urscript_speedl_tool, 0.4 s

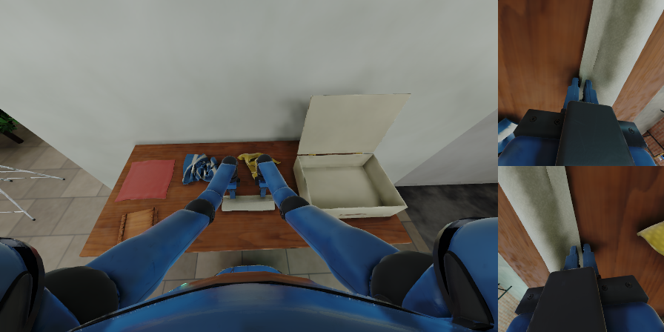R 78 855 440, 1 96 -28, -4 28 96, 12. L -92 855 429, 1 96 -28, 4 -28 -96, 12. Base. Camera 874, 0 80 60, 100 0 0

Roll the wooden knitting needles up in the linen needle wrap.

speedl(in_tool([0.000, 0.002, -0.006, 0.00, 0.00, 0.00]), a=5) # right
rq_move(222) # right
speedl(in_tool([0.000, -0.002, -0.007, 0.00, 0.00, 0.00]), a=5) # left
rq_move(221) # left
set_base([0.000, 0.000, 0.000])
